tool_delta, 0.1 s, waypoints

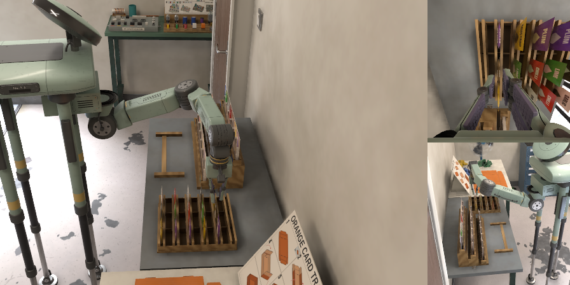R 54 975 1184, 0 100 0, -100 0 -9, 16. Base. Camera 1108, 2 54 84, 100 -4 0

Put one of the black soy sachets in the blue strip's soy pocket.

R500500517 B500500500
